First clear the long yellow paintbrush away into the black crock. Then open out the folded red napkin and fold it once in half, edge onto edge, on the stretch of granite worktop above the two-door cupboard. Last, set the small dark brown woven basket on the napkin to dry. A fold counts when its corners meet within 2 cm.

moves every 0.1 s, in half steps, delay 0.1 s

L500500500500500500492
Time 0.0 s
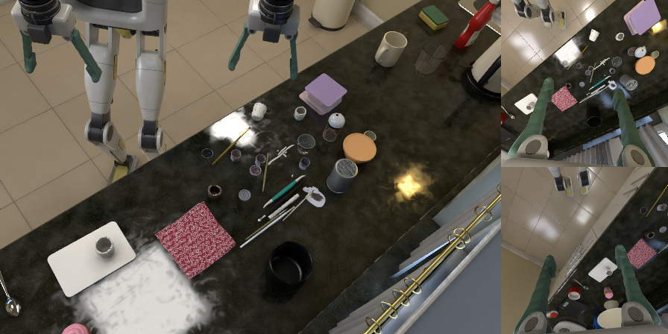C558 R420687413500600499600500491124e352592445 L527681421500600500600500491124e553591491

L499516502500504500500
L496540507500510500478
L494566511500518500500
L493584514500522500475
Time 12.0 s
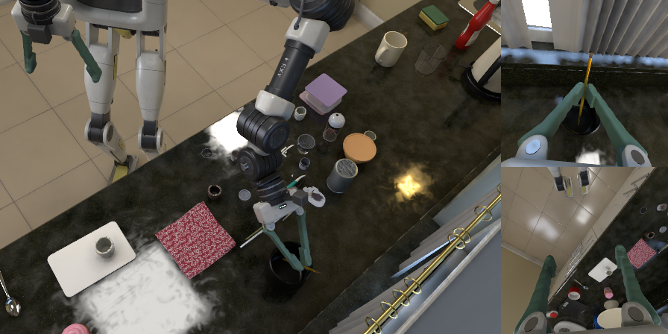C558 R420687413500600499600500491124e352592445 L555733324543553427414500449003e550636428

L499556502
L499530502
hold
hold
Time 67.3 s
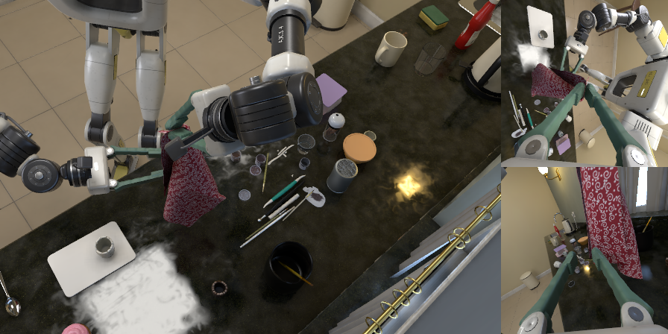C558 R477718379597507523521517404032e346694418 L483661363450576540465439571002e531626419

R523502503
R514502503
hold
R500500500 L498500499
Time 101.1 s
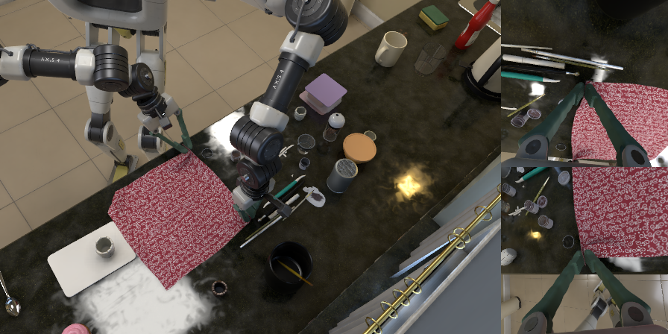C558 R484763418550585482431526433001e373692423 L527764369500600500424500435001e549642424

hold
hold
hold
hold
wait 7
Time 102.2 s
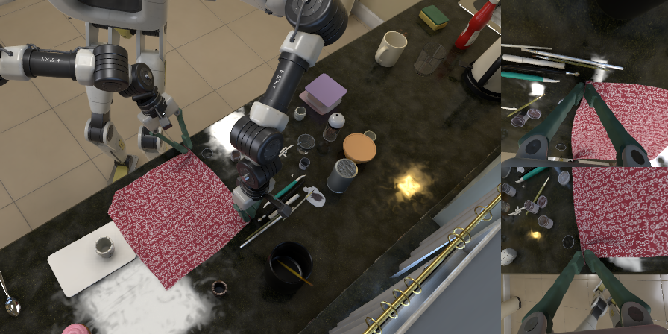C558 R484763418550585482431526433001e373692423 L527764369500600500424500435001e549642424

hold
hold
hold
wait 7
R496494495 L496494495499500502500
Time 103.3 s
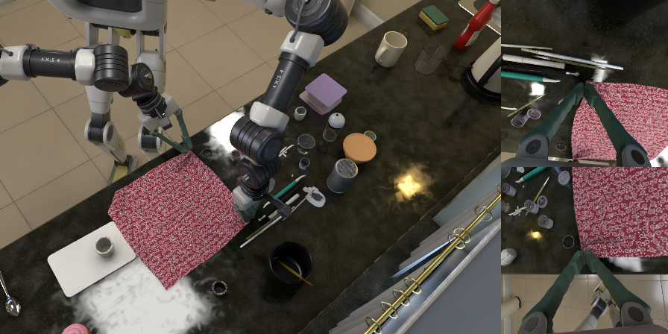C558 R484763418550585482431526433001e373692423 L527764369500600500424500435001e549642424

R489486492 L489484492
R481474485 L481472485496500503500
R475464480499500502500 L475464480494500503500
R468452472 L468452472493500505500
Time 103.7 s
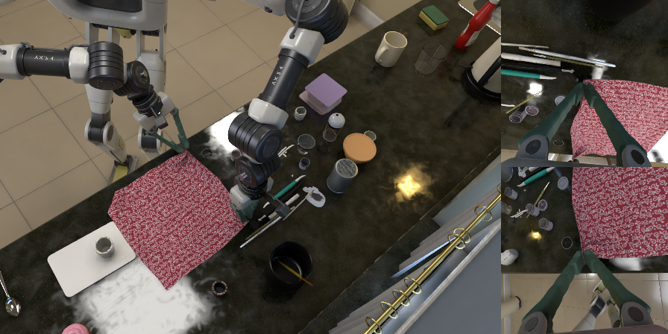C558 R481759415550585481431526433001e370690421 L525760366499600498424498435001e549640425

R461444466498500504500 L461442466492500507500
R454438462 L455436461492500507500
R451434460500502504500 L452432459492500507500e490476502
R450432458e463438480 L450430458489500508500
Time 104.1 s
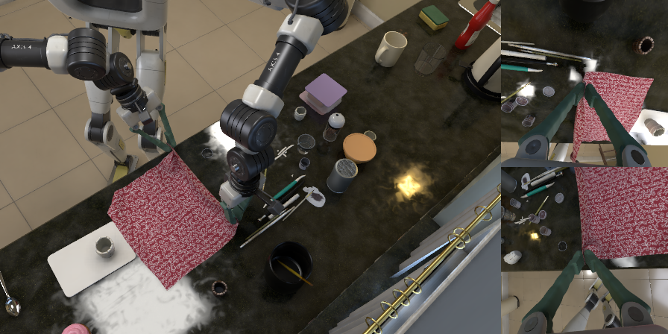C558 R473746408548585480430524432001e364682418 L516748359494600492424490435001e547635425

R450432458498500504500e459424483 L452432459489500508500
R450432458498500504500e461426488 L452432459489500508500
R450438458498500504500e461422493 L452438459486500509500
R450440458498502504500e463428496 L452440459486500509500
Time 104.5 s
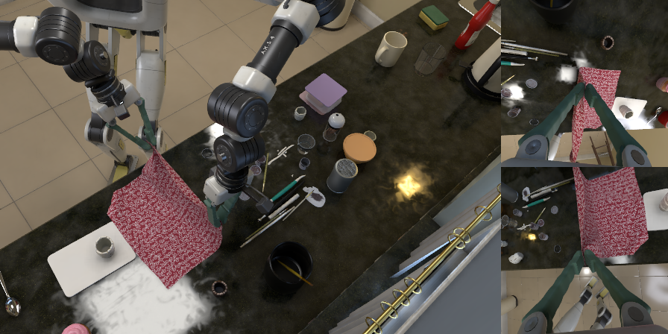C558 R462732399546586479429521433001e355668414 L505733350489598484425481436001e544630425

R450440458497502505500e462442500 L450438458486500509500
R450442458e467438503 L452440459484500509500
R450442458497500505500e462430507 L452440459483500511500
R450440458497502505500e469440508 L452440459484500509500
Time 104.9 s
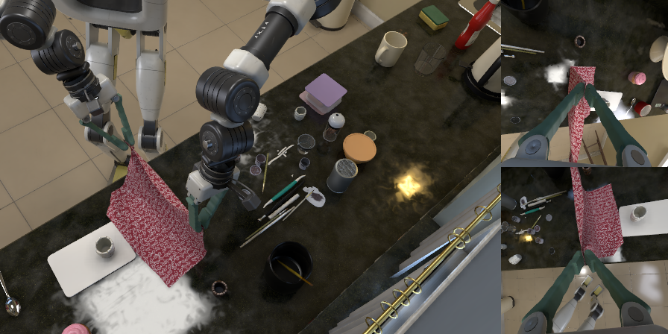C558 R451719389543587477428518433001e347654414 L495720341482595473427469439001e542626426

R450440458497502505500e469444511 L453438460484500509500
R450440458497502505500e472430515 L452438459482500509500
R450440458494502506500e474438516 L453438460482500509500
R454438462494502506500e475440518 L456436463483500507500
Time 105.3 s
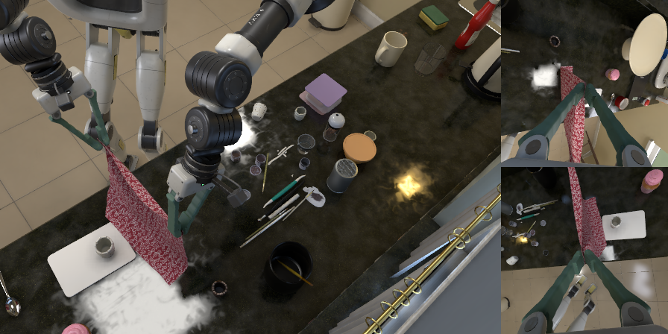C558 R440706380539588474427513433001e340640416 L484707332477589462429457444001e540623426

R460442465495502504500e479436523 L460440468486498506500
R466450471496502503500e485450519 L468448472486498506500
R472460476496502503500e488468514 L474456477488500505500
R480474483 L482472483492500503500
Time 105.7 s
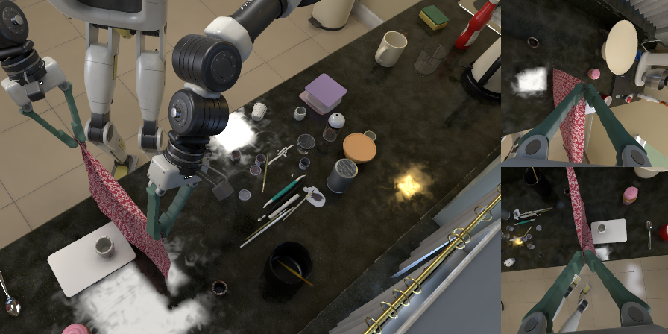C558 R432694373537588471426509434001e335628421 L477694325473584452432449448001e537620426

R487482486 L488480489495500502500
R495488493497500501500 L494488494
hold
hold
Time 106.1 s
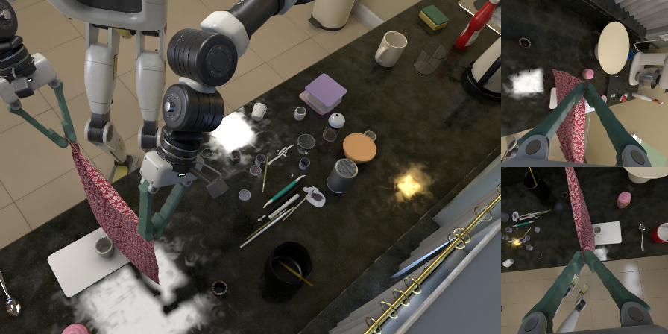C558 R429691371536588470425508434001e334625422 L474690323472582450432446450001e536619426

hold
hold
hold
hold
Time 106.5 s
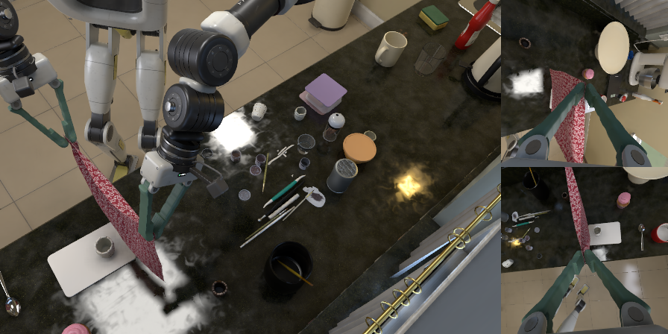C558 R429691371536588469425507434001e334625422 L474691323472582450432446450001e536619426

L500500500
hold
hold
hold
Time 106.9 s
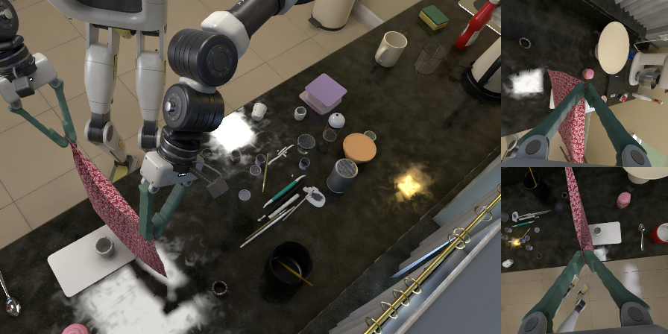C558 R429691371536588469425507434001e334625422 L474691323472582450432446450001e536619426

hold
hold
hold
hold
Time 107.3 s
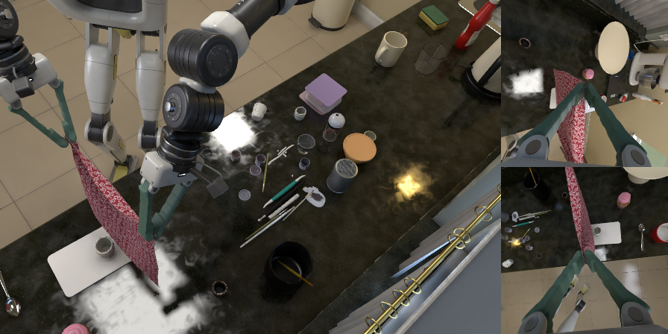C558 R429691371536588469425507434001e334625422 L474691323472582450432446450001e536619426

hold
hold
hold
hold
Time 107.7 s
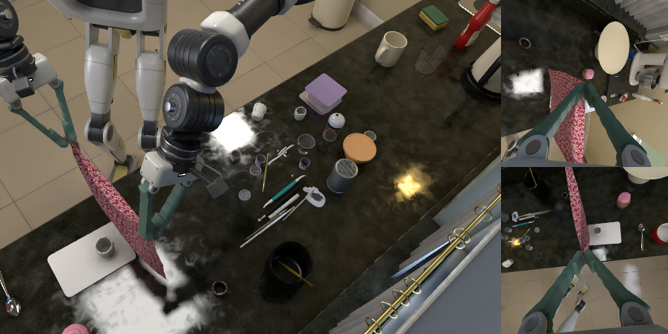C558 R429691371536588469425507434001e334625422 L474691323472582450432446450001e536619426

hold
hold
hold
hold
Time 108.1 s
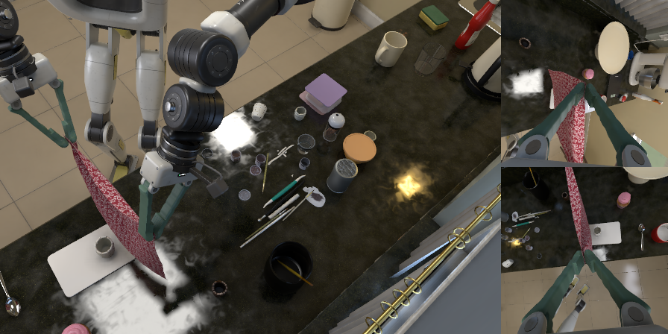C558 R429691371536588469425507434001e334625422 L474691323472582450432446450001e536619426

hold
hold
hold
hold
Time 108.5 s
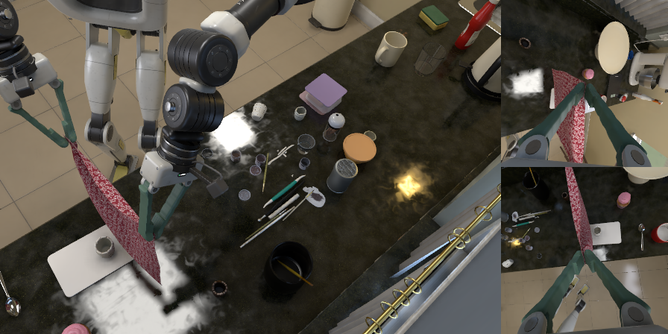C558 R429691371536588469425507434001e334625422 L474691323472582450432446450001e536619426

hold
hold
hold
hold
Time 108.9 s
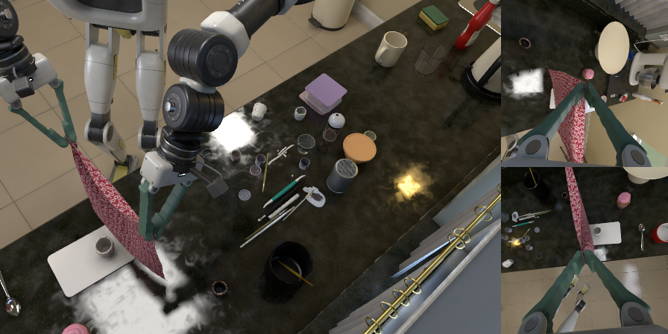C558 R429691371536588469425507434001e334625422 L474691323472582450432446450001e536619426

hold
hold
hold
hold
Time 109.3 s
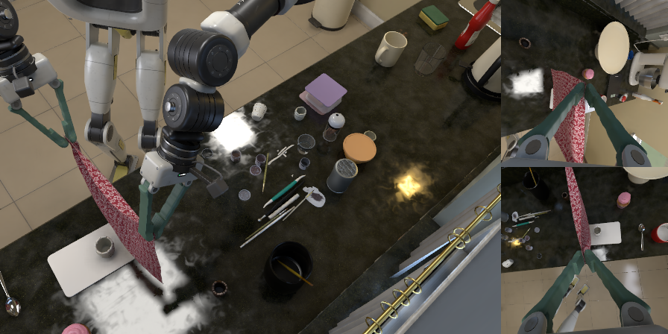C558 R429691371536588469425507434001e334625422 L474691323472582450432446450001e536619426

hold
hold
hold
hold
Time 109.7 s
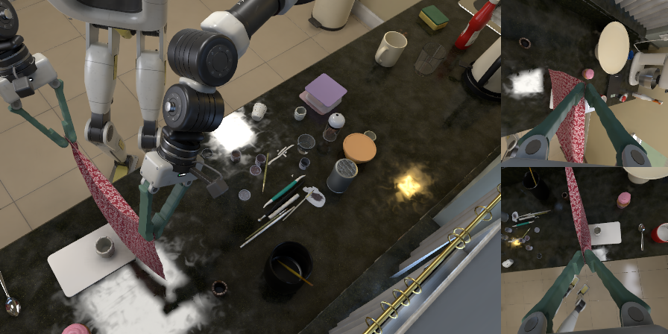C558 R429691371536588469425507434001e334625422 L474691323472582450432446450001e536619426

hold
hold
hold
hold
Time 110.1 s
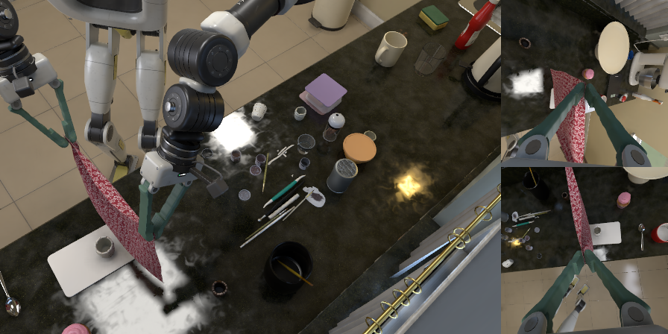C558 R429691371536588469425507434001e334625422 L474691323472582450432446450001e536619426

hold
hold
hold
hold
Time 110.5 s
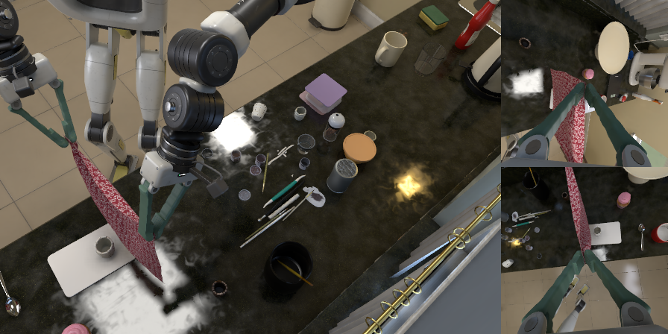C558 R429691371536588469425507434001e334625422 L474691323472582450432446450001e536619426

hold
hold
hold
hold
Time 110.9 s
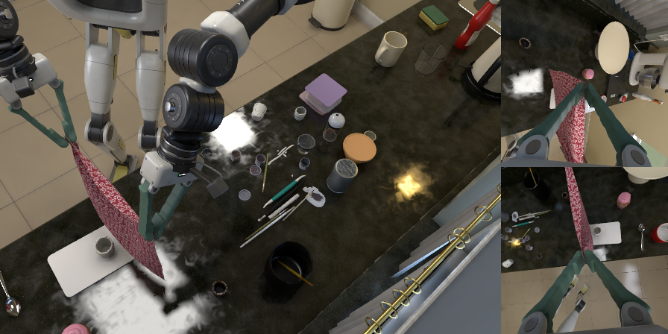C558 R429691371536588469425507434001e334625422 L474691323472582450432446450001e536619426

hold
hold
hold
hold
